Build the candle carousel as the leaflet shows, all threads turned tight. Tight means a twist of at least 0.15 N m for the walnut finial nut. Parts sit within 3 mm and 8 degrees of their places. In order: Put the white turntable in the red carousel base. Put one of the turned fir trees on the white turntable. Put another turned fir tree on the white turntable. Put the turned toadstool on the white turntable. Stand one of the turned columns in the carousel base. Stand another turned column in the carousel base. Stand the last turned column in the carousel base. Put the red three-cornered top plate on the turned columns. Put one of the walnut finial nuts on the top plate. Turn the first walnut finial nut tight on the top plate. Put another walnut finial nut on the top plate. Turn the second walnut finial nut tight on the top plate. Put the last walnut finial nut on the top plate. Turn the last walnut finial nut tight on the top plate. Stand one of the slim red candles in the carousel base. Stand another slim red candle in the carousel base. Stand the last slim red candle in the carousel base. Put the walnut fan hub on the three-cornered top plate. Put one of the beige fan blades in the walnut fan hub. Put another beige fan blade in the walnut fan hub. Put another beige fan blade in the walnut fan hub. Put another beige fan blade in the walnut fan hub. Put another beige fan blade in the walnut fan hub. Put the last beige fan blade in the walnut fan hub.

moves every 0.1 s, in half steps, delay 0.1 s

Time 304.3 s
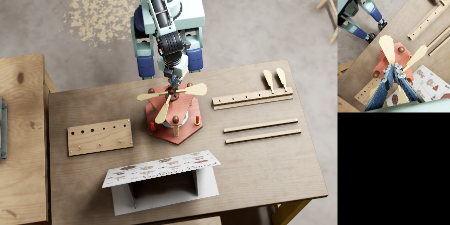C564 R489874459503600502593498462007e463775538

R500500500500500500512
hold
hold
hold
R500488500500504500500
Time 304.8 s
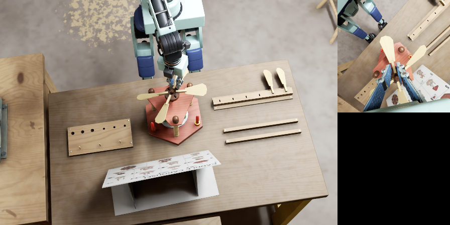C564 R489874459503600502593498462019e463775538

R502466501500510500500
R516450504501526503500
R540446508501550503500
R571464511501562503503
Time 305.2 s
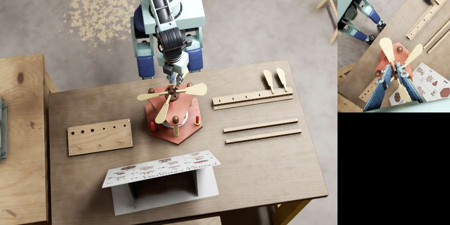C564 R492866460502600502586499449019e467773541

R598492516501564503500
R611516519501562503500
R617524522500562500500
R619526522500560500500
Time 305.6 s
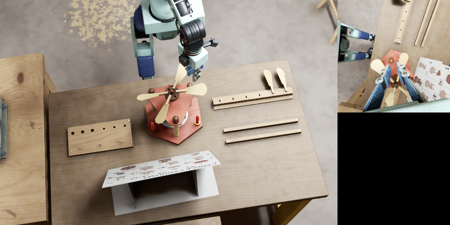C564 R513865464501600502553501415022e474773538

R617528522500560500500
R618528520500562500500
R616526519500562500500
R616526519498562499500
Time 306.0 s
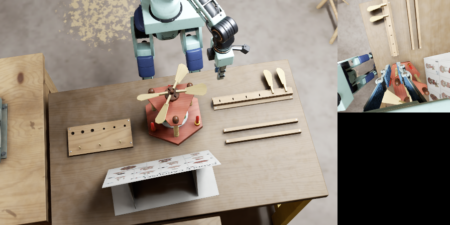C564 R539871469501600502511502401022e482777529

R618526520498562499500
R619526522498562499500
R615526521498560499500
R616528519499560497500e571538467
